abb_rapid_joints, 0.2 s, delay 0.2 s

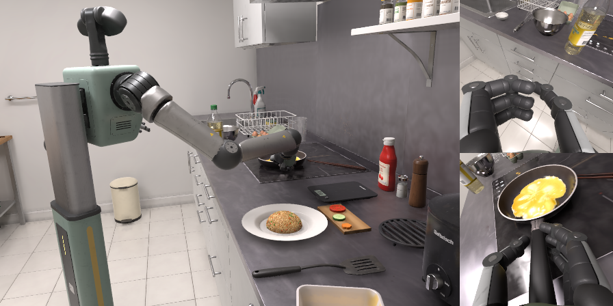R joints 31 42 -14 69 -63 2 135, 689 -318 59, 57 62 -54, 61 -76 -23, 26, tips 0 -20 145, 23 14 147, 0 24 147, -23 14 147. L joints -23 35 48 125 -64 -23 156, 485 483 156, 84 -6 -54, -7 -100 1, 0, tips 0 0 145, 23 -11 109, 0 -11 108, -23 -11 109. Torso joints 821. Base. Camera -530 -1335 531, 64 72 -25, 74 -67 -5
T_ROB_R: MoveAbsJ [30.8,42.5,-13.6,68.8,-62.7,1.8,134.9], vmax, fine, tool0;
T_ROB_R: g_MoveTo 25.7;
T_ROB_R: Set_thumb [0.0,-19.8,144.9];
T_ROB_R: Set_index [23.0,14.0,147.0];
T_ROB_R: Set_middle [0.0,23.5,146.9];
T_ROB_R: Set_ring [-23.0,14.0,147.0];
T_ROB_L: MoveAbsJ [-23.1,35.5,48.4,124.6,-64.5,-22.8,155.8], vmax, fine, tool0;
T_ROB_L: g_MoveTo 0.0;
T_ROB_L: Set_thumb [0.0,-0.5,145.4];
T_ROB_L: Set_index [23.0,-11.3,108.6];
T_ROB_L: Set_middle [0.0,-11.3,108.0];
T_ROB_L: Set_ring [-23.0,-11.3,108.6];
Set_torso [821.3];
Set_base [0.0,0.0,0.0];

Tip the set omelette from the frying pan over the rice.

T_ROB_R: MoveAbsJ [30.8,42.5,-13.6,68.7,-62.7,1.8,134.9], vmax, fine, tool0;
T_ROB_R: g_MoveTo 21.6;
T_ROB_R: Set_thumb [0.0,-16.2,145.0];
T_ROB_R: Set_index [23.0,4.5,147.1];
T_ROB_R: Set_middle [0.0,23.6,147.5];
T_ROB_R: Set_ring [-23.0,4.5,147.1];
T_ROB_L: Set_thumb [0.0,-0.5,145.5];
T_ROB_L: Set_index [23.0,-10.9,109.2];
T_ROB_L: Set_middle [0.0,-11.5,108.2];
T_ROB_L: Set_ring [-23.0,-10.9,109.2];
